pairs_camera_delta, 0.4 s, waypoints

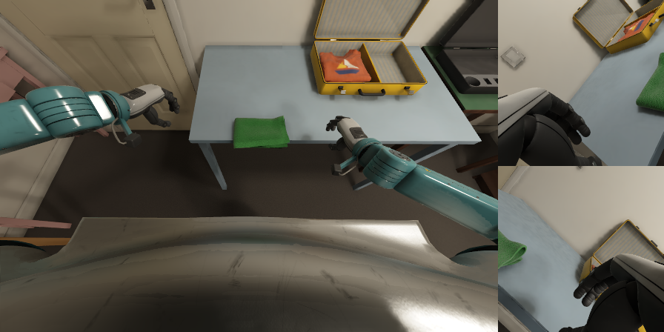R 273 -96 552, -2 1 100, -5 -100 1, 41, tips 15 19 124, 21 75 125, 4 75 125. L -224 -143 475, 10 17 98, -39 91 -12, 28, tips 15 -25 124, 21 -68 125, 4 -69 125. Base. Head 1 66. Camera 554, 0 -41 -91

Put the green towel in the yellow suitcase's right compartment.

R: position x=-145 y=+29 z=+37 rotation rx=+14.1 ry=+7.5 rz=+13.7 grip=+42 thumb thumb_x=+0 thumb_y=-21 thumb_z=+0 index index_x=+0 index_y=+20 index_z=+0 middle middle_x=+0 middle_y=+21 middle_z=+0 | L: position x=+0 y=+0 z=+0 grip=-1 thumb thumb_x=+0 thumb_y=+0 thumb_z=+0 index index_x=+0 index_y=+0 index_z=+0
